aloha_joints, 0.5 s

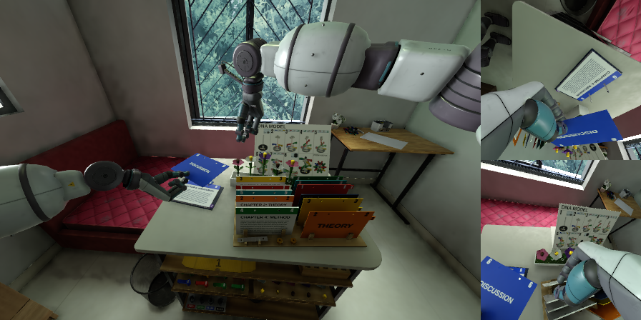R joints 140 27 -96 86 95 -91 99, 790 -8 329, -29 33 -90, 71 -55 -43, 0, tips 21 43 153, 24 73 155, 9 54 93. L joints 110 72 -89 116 -74 30 -2, 744 212 182, 74 -68 -1, 26 26 93, 0, tips 23 -51 153, 28 -66 155, 9 -56 79. Torso joints 380. Base. Head 0 32. Camera 243 0 572, 85 0 -53, 0 -100 0
[1.912, 1.260, -1.559, 2.020, -1.291, 0.522, -0.041, 0.00, 0.023, -0.051, 0.153, 0.028, -0.066, 0.155, 0.009, -0.056, 0.079, 2.442, 0.464, -1.678, 1.506, 1.654, -1.591, 1.725, 0.00, 0.021, 0.043, 0.153, 0.024, 0.073, 0.155, 0.009, 0.054, 0.093, 0.380, 0.000, 0.000, 0.000, -0.002, 0.559]

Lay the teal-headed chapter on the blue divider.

[2.056, 1.224, -1.674, 2.147, -1.886, 0.836, 0.832, 0.00, 0.026, -0.071, 0.145, 0.029, -0.045, 0.146, 0.009, -0.056, 0.079, 2.458, 0.529, -1.725, 1.728, 1.357, -1.406, 1.429, 0.00, 0.022, 0.043, 0.153, 0.024, 0.073, 0.155, 0.009, 0.054, 0.093, 0.382, 0.000, 0.000, 0.000, -0.002, 0.562]
